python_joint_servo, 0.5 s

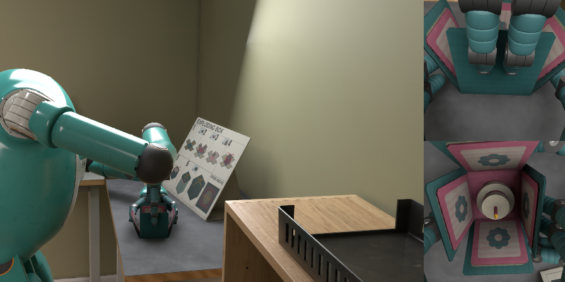R joints 71 46 -66 121 73 -93 4, 351 -94 63, 1 0 -100, 12 99 0, 89, tips 0 -58 146, 12 48 147, -12 48 147. L joints 32 31 -39 98 99 -54 21, 358 -51 33, -11 -93 -34, -99 12 0, 110, tips 0 67 146, 12 -59 147, -12 -60 147. Torso joints 475. Base. Camera 142 -1560 593, 24 95 -20, 97 -24 3
right.servo_j([1.243, 0.803, -1.151, 2.114, 1.275, -1.629, 0.066])
right.gripper.move(0.089)
right.move_thumb(0.000, -0.058, 0.146)
right.move_index(0.012, 0.048, 0.147)
right.move_middle(-0.012, 0.048, 0.147)
left.servo_j([0.562, 0.544, -0.688, 1.717, 1.735, -0.945, 0.361])
left.gripper.move(0.110)
left.move_thumb(0.000, 0.067, 0.146)
left.move_index(0.012, -0.059, 0.147)
left.move_middle(-0.012, -0.060, 0.147)
torso.move(0.475)
base.move(0.000, 0.000, 0.000)

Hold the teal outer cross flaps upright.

right.gripper.move(0.078)
right.move_thumb(0.000, -0.049, 0.146)
right.move_index(0.012, 0.045, 0.147)
right.move_middle(-0.012, 0.047, 0.147)
left.servo_j([0.562, 0.543, -0.689, 1.716, 1.734, -0.945, 0.361])
left.gripper.move(0.103)
left.move_thumb(0.000, 0.063, 0.146)
left.move_index(0.012, -0.054, 0.147)
left.move_middle(-0.012, -0.057, 0.147)
